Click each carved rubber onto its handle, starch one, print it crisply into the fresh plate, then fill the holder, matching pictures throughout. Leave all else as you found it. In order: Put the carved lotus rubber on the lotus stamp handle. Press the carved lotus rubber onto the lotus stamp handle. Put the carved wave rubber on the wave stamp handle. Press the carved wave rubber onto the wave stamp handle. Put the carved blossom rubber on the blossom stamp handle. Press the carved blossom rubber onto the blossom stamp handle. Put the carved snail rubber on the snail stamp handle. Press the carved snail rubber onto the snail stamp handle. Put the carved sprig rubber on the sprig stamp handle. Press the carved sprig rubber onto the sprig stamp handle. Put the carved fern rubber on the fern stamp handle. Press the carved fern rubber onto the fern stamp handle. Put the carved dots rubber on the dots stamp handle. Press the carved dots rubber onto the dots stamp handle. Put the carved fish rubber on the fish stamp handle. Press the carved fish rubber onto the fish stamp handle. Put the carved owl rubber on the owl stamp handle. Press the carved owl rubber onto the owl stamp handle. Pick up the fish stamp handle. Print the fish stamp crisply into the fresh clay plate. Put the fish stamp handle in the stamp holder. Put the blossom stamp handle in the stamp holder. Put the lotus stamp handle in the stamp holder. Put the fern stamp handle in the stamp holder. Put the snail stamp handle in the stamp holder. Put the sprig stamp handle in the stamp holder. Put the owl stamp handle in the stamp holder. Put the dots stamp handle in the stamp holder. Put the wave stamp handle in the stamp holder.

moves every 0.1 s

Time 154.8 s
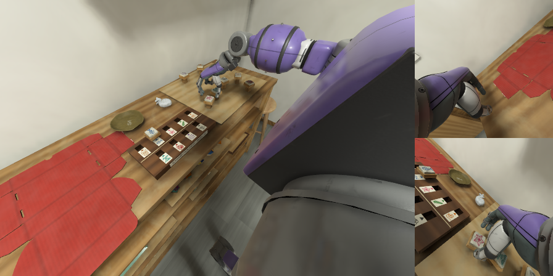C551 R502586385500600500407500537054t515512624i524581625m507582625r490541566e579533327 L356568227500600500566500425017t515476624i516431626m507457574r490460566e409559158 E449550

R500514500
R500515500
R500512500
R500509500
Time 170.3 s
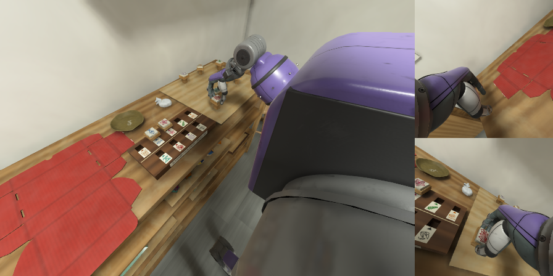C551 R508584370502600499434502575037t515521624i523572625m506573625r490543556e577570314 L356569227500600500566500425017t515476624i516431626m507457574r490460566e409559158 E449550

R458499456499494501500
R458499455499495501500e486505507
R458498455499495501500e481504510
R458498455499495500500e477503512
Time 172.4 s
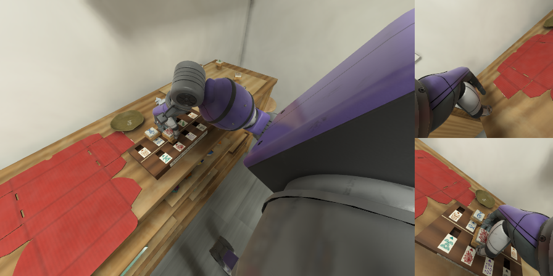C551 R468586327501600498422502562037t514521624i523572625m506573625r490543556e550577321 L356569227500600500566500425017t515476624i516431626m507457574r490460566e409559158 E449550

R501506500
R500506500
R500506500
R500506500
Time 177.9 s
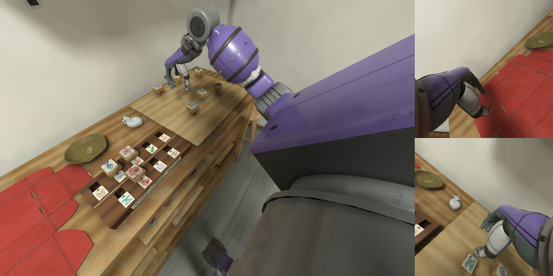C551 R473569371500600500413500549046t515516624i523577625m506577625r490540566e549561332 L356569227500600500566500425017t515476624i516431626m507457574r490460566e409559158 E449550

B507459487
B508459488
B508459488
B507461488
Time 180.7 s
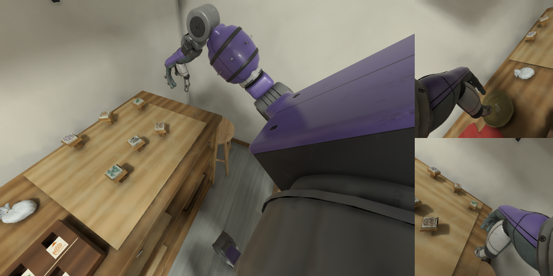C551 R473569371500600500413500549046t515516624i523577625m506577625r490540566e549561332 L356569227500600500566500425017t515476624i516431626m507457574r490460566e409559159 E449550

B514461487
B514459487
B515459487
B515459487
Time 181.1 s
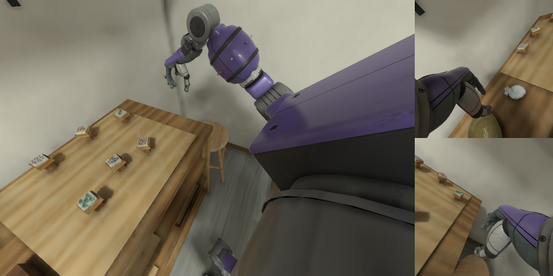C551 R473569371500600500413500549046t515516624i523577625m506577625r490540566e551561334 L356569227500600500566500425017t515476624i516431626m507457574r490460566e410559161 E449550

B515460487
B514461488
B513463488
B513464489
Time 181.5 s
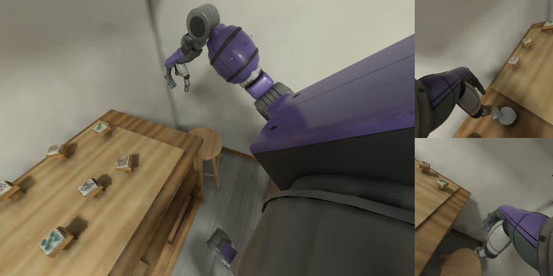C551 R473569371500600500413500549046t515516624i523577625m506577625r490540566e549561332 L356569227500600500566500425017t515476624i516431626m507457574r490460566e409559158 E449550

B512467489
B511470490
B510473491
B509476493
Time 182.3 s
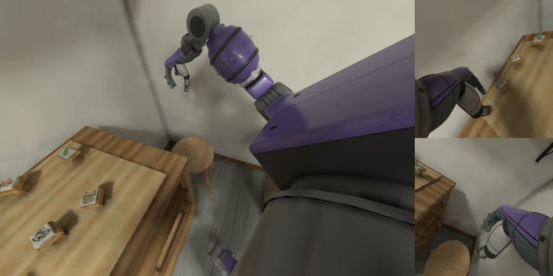C551 R473569371500600500413500549046t515516624i523577625m506577625r490540566e549561331 L356568227500600500566500425017t515476624i516431626m507457574r490460566e409559158 E449550

hold
hold
hold
hold
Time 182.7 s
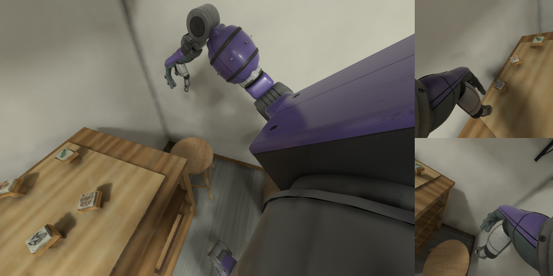C551 R473569371500600500413500549046t515516624i523577625m506577625r490540566e549561332 L356569227500600500566500425017t515476624i516431626m507457574r490460566e409559158 E449550

hold
hold
hold
hold
E510500
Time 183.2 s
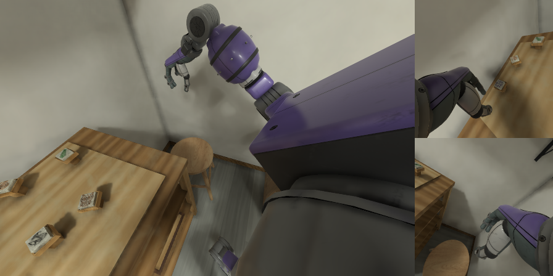C551 R473569371500600500413500549046t515516624i523577625m506577625r490540566e549561332 L356569227500600500566500425017t515476624i516431626m507457574r490460566e409559158 E449550

E531500
E561500
E593500
E622500
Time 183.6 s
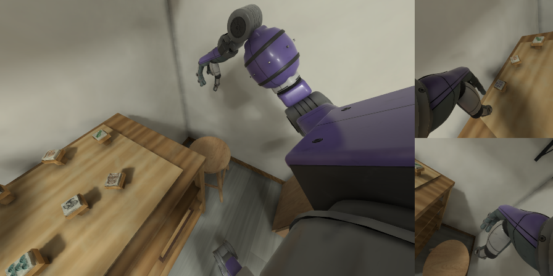C551 R501569374500600500424500565046t515516624i523577625m506577625r490540566e568561320 L358569256500600500550500413017t515476624i516431626m507457574r490460566e397559177 E461550

E644500
E659500
E666500
E665500
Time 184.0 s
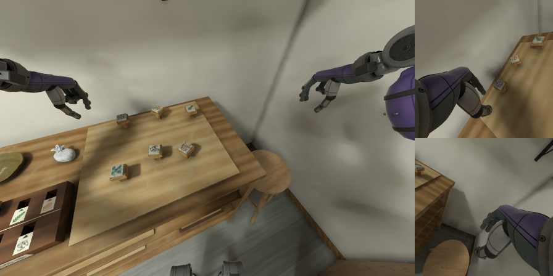C551 R596569337500600500486500599046t515516624i523577625m506577625r490540566e611561252 L411569342500600500480500402017t515476624i516431626m507457574r490460566e389559258 E502550

E655500
E637499
E612499
E581500
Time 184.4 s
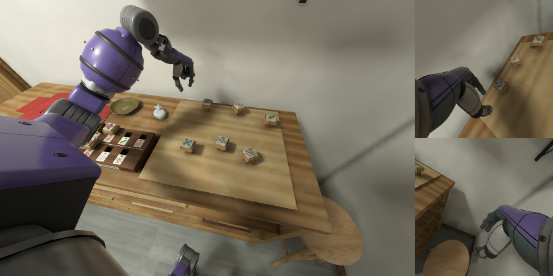C550 R639569269500600500541500591046t515516624i523577625m506577625r490540566e606561189 L486569372500600500431500428017t515476624i516431626m507457574r490460566e421559313 E534550

hold
hold
hold
hold
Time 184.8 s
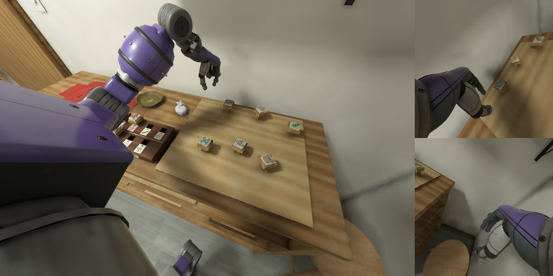C551 R642569253500600500551500586046t515516624i523577625m506577625r490540566e601561177 L502569373500600500423500436017t515476624i516431626m507457574r490460566e431559321 E541550

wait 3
Li499499500
Lt500505501i500493501m499500505
Lt500516502i500481502m499495523
Lt500528501i503475501m497472544
Lt500530498i507475498m498450542
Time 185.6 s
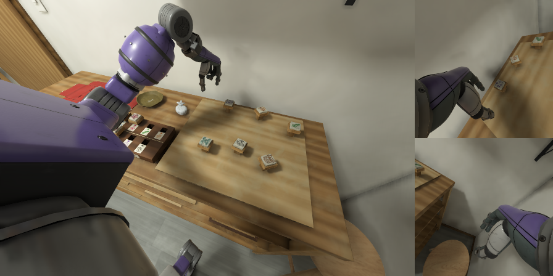C551 R643569252500600500551500586046t515516624i523577625m506577625r490540566e601561177 L502569373500600500423500436045t515491626i516412628m505451600r490460566e432559322 E541550

Lt500521496i506482496m500450525
Lt500510497i505491497m503466506
Lm502482501
hold
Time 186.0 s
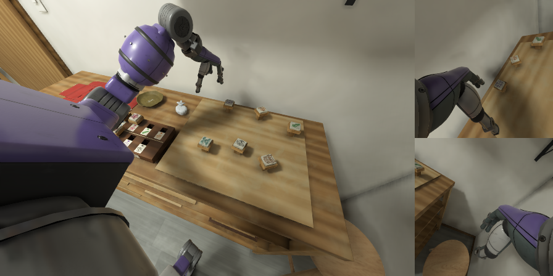C551 R643569252500600500551500586046t515516624i523577625m506577625r490540566e601561177 L502569373500600500423500436096t515512623i523399626m505398625r490460566e432559322 E541550

Lm501496500
L502497499500501500500t500490502i501501500m501506500
L506489498500502500500t500484502i501507500m500511500
L515487494500506500500t500484501i501508499m500512500
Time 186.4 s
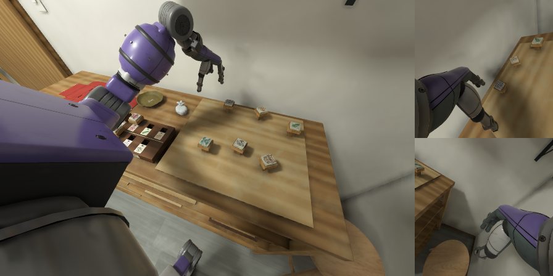C551 R643569252500600500551500586046t515516624i523577625m506577625r490540566e601561177 L503567373500600500422500437087t515503624i524402627m506400626r490460566e433558322 E541550

L531495488500512500500t500488500m500511500
L544505482500517500500t500496500i500507499m500512500
L552510479500520500500t500496500i500505500m500505500
L554510478500522500500i500505500m500505500
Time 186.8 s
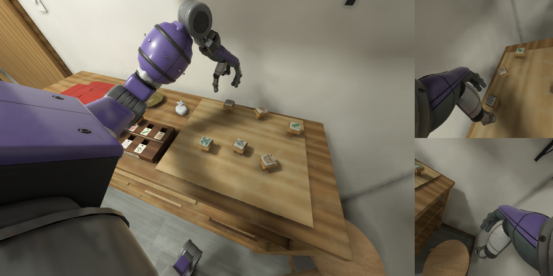C551 R642569252500600500551500586046t515516624i523577625m506577625r490540566e601561177 L519567366500600500410500456065t515493625i524412625m506414626r490460566e445559325 E541550

L553511479500522500500i500501500m500501500
L553511478500521499500t500492500i500503500m500504499r500500499
L554511478500521499500t500501500i500501500m500501500r499500500
L554511478500521500500t500501500i500502500r500500501
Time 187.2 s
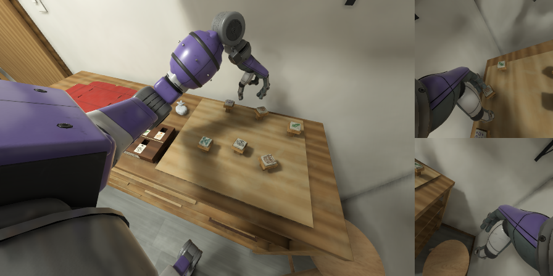C551 R643569252500600500551500586046t515516624i523577625m506577625r490540566e601561177 L542572357500600500401500486057t515487625i524415625m506417625r490460565e462561326 E541550

L554511479500521500500r500500501
L554511478500522499500
L553511479501521499500
L551510479501520499500
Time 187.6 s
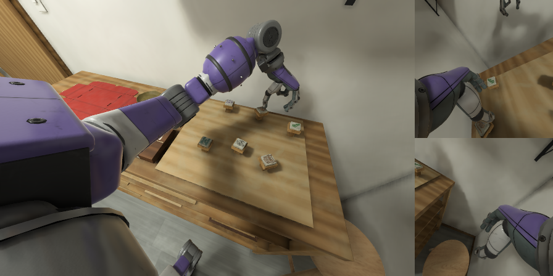C551 R642569252500600500551500586046t515516624i523577625m506577625r490540566e601561177 L561576350500600499401500513059t515490625i524416625m506416625r490460566e482558324 E541550

L548509480500519500500
L540510484500516500500
L527513489501511499500
L516514494501506499500
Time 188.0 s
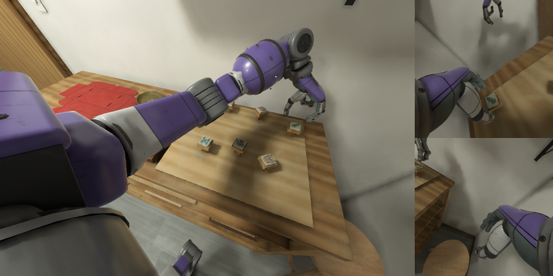C551 R642569252500600500551500586046t515516624i523577625m506577625r490540566e601561177 L580581342500600500408500539059t515490625i524416625m506416626r490460566e499551318 E541550

L506509498
hold
L499500500500500500500
L500500500
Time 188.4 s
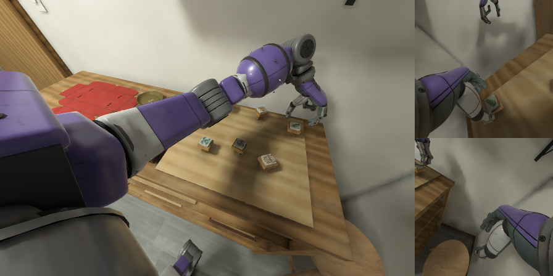C551 R643569252500600500551500586046t515516624i523577625m506577625r490540566e601561177 L582583341500600500409500541059t515490625i524416625m506416626r490460566e500551317 E541550

hold
hold
hold
L500507500
L501514499
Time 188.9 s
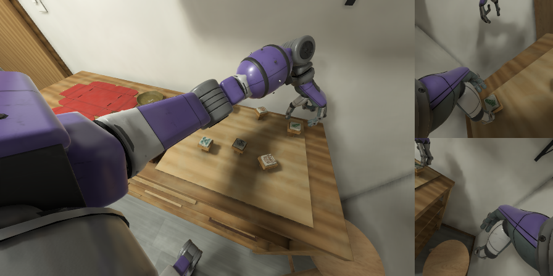C551 R643569252500600500551500586046t515516624i523577625m506577625r490540566e601561177 L582585341500600500409500541059t515490625i524416625m506416626r490460566e501551317 E541550

L501519498
L501519498
L500515499
L500511500
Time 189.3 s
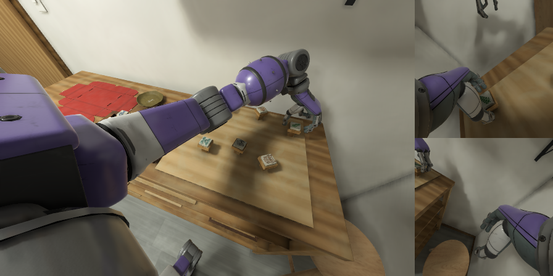C551 R642569252500600500551500586046t515516624i523577625m506577625r490540566e601561177 L583592340500600500409500541059t515490625i524416625m506416626r490460566e500555316 E541550

L500505500
L500502500
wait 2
Lt500497500i500503500m500503500
Lt500495500i500505500m500505500
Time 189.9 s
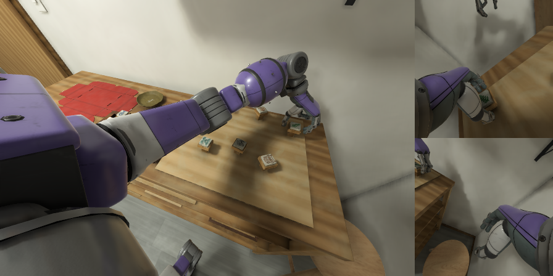C551 R643569252500600500551500586046t515516624i523577625m506577625r490540566e601561177 L583593340500600500409500541058t515490625i524417625m506417626r490460566e500555316 E541550

Li500505500m500505500
Lt500496500i500505500m500505500
Lt500496500i500505500m500505500
Lt500496500i500505500m500505500
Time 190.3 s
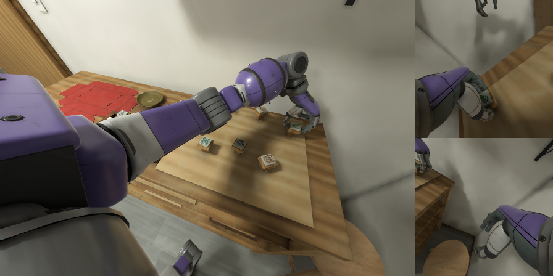C551 R643569252500600500551500586046t515516624i523577625m506577625r490540566e601561177 L583593340500600500409500541047t515485625i524422625m506423626r490460566e500555316 E541550

Lt500496500i500505500m500505500
Lt500496500i500505500m500506500
Lt499500500i500505500m500506500
Lt500495499i500502500m500502499r500500499
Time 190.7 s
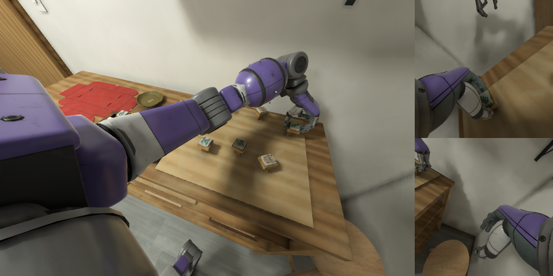C551 R643569252500600500551500586046t515516624i523577625m506577625r490540566e601561177 L583593341500600500409500541039t515482625i524428626m506428626r490460566e500555316 E541550

Lt501486498i499504499m500504498r500500497
Lt502478495i499507498m500507497
L500498500t502479495i499509498m500509497r500500497
L498489500500499500500t502479495i499511497m500511496r500500497
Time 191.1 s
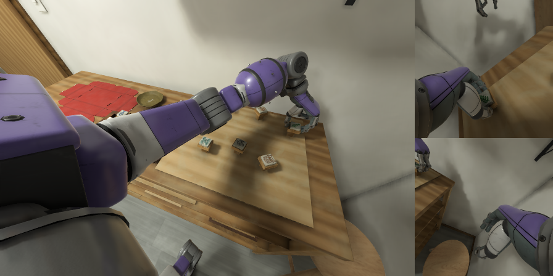C551 R642569252500600500551500586046t515516624i523577625m506577625r490540566e601561177 L583593340500600500409500541037t515480624i524428625m506428625r490460563e500555316 E541550

L492479500500497500500r500500497
L475479502500491500500i499511498r500500497
L456486503499485500500m499511497r500499497
L443494504499481500500
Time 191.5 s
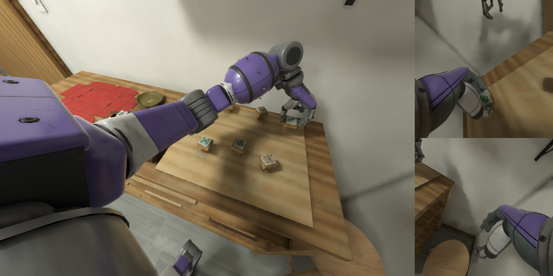C551 R642569252500600500551500586046t515516624i523577625m506577625r490540566e601561177 L573585341500600500404500529037t516480624i524428625m507429625r490459559e489560320 E541550

L440497503499480500500t501479495r500499497
L439499503499480501500
L437499503500479501500
L437499504500479501500r500499499
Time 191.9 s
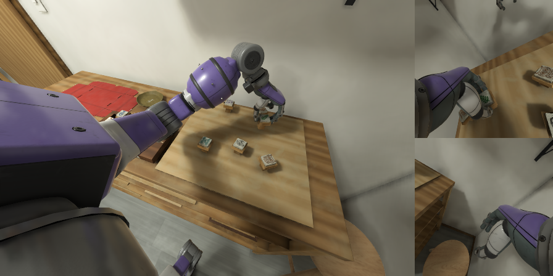C551 R643569252500600500551500586046t515516624i523577625m506577625r490540566e601561177 L548584342500600500400500501037t515480624i524428626m506428625r490458556e463570321 E541550

L437499504499479500500e436503495
L439499504499479500500
L438499504499479501500
L439499504500480501500
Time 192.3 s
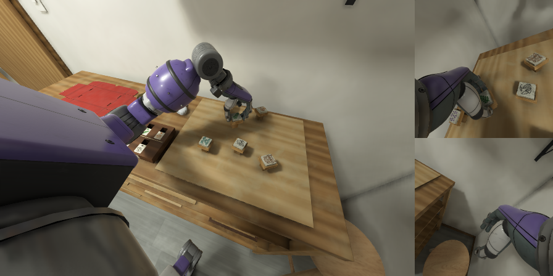C551 R642569252500600500551500586046t515516624i523577625m506577625r490540566e601561177 L522583344500600500404500471037t515480624i524428626m506428625r490457556e437570317 E541550

L439499504500480501500
L439499504499479501500e442487474
L438499504499479500500e449491468
L439499503500480500500e461502463
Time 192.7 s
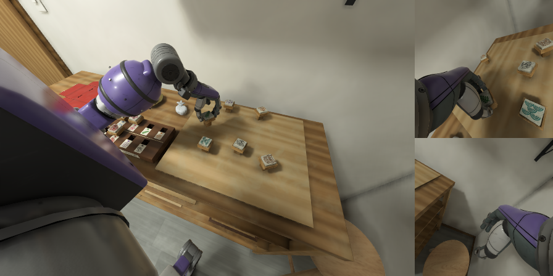C551 R643569252500600500551500586046t515516624i523577625m506577625r490540566e601561177 L497583345501600500417500444037t515480624i524428626m506428625r490457556e413565307 E541550

L440499503500480501500e473513461
L438500504500479501500
L437500505499478501500
L437500504499478501500
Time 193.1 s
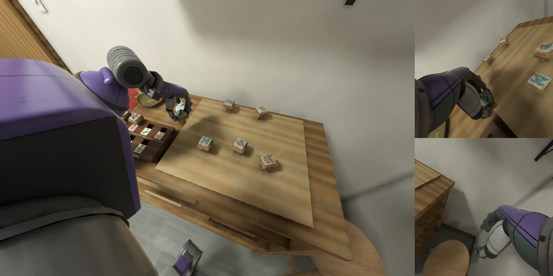C551 R642569252500600500551500586046t515516624i523577625m506577625r490540566e601561177 L472582346501600500436501423037t515480624i524428626m506428625r490457556e404571290 E541550

L438500504499479501500
L442500503500481502500
L448501503500483502500
L461507502499487501500
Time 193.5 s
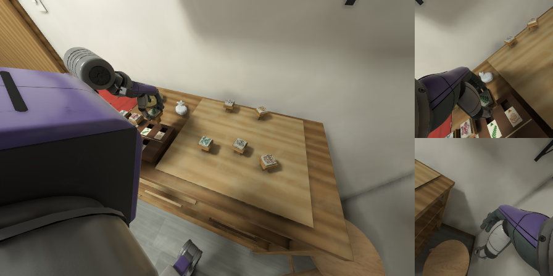C551 R643569252500600500551500586046t515516624i523577625m506577625r490540566e601561177 L449582347500600501460501409037t515480624i524428626m506428625r490457556e401576277 E541550

L474512502499491500500
L487509501
L495504500
hold
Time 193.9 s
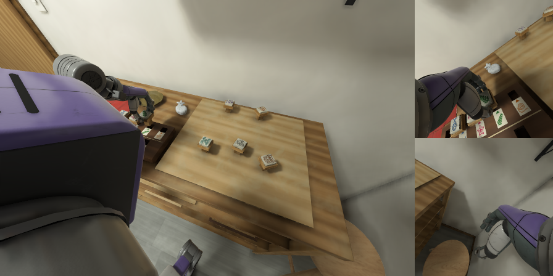C551 R642569252500600500551500586046t515516624i523577625m506577625r490540566e601561177 L442585348500600500467500406037t515480624i524428626m506428625r490457556e402578273 E541550

hold
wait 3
L501501500500501500500
L502503500500503500500
L502505500500504500500
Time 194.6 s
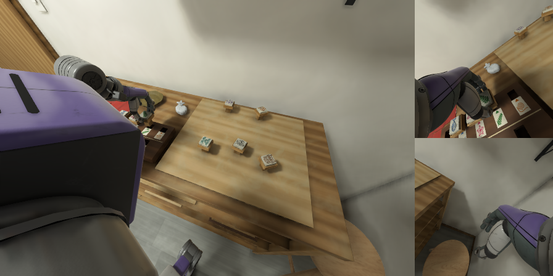C551 R642569252500600500551500586046t515516624i523577625m506577625r490540566e601561177 L442585348500600500465500406037t515480624i524428626m506428625r490457556e402578272 E541550

L501506500
L500506500
L500506500
L500506500
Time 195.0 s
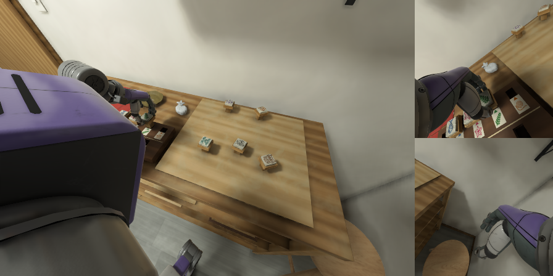C551 R642569252500600500551500586046t515516624i523577625m506577625r490540566e601561177 L442588348500600500463500407037t515480624i524428626m506428625r490457556e402579271 E541550

L500506500
L500506500
L500505500
L500505500
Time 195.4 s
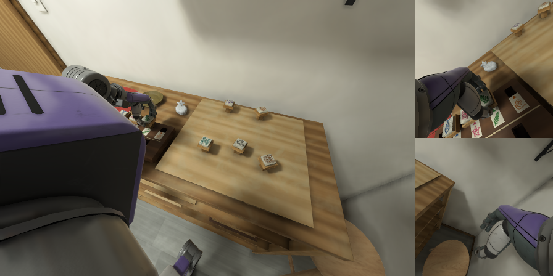C551 R642569252500600500551500586046t515516624i523577625m506577625r490540566e601561177 L442590348500600500463500407037t515480624i524428626m506428625r490457556e402580270 E541550

L500505500
L500505500
L500504500
hold
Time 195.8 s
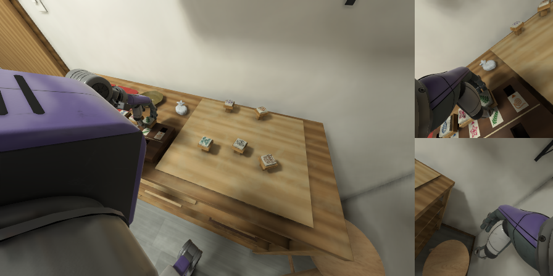C551 R642569252500600500551500586046t515516624i523577625m506577625r490540566e601561177 L442592348500600500463500407037t515480624i524428626m506428625r490457556e403580269 E541550

L500501500
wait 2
L500499500t501483496i499510498m500509497
Lt500493499i499504499m500504499
Lt500501500i500499500m500499500
hold
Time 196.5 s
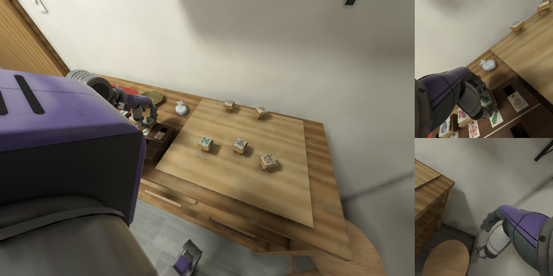C551 R642569252500600500551500586046t515516624i523577625m506577625r490540566e601561177 L442593348500600500463500407039t515481624i524428625m506428626r490457556e403581268 E541550

Lt500501500i500498500m500498500
Lt500501500i500498500m500498500
Lt500503500i500496500m500497500
Li500497500
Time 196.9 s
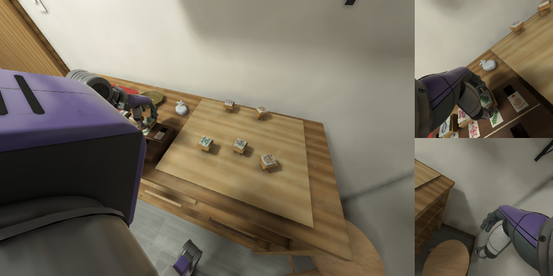C551 R642569252500600500551500586046t515516624i523577625m506577625r490540566e601561177 L442593348500600500463500407042t515483624i524425626m506426626r490457556e403581269 E541550

Lt500501500i500499500m500499500
L501493500t500504500i500495500m500494500r500501504
L503482500t500503500r500502506
L516475503500504500500r500502507
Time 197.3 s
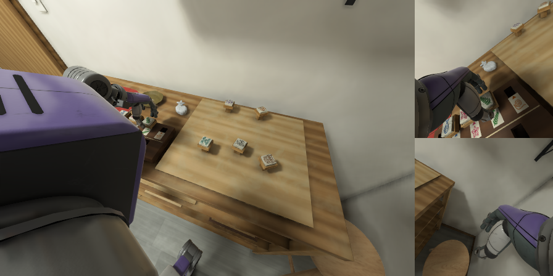C551 R642569252500600500551500586046t515516624i523577625m506577625r490540566e601561177 L443589348500600500463500407052t515487624i524420626m506420626r490459559e402579270 E541550

L534476505500508500500i500499500r500501505
L549484507500511500500r500500504
L556493508500513500500
L561498509500514500500
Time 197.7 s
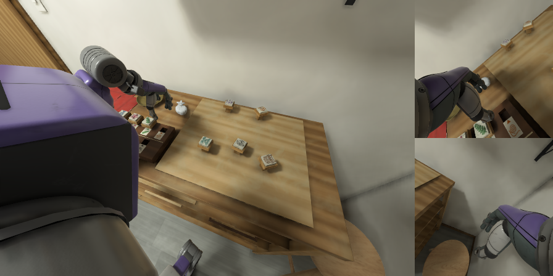C551 R642569252500600500551500586046t515516624i523577625m506577625r490540566e601561177 L457582350499600500453500412054t515488624i524419626m506418626r490460565e403573286 E541550

L563500509500514499500e513479544
L564500509500515499500e517477544
L562500509500514499500e522477543
L562500510500514499500e530483541
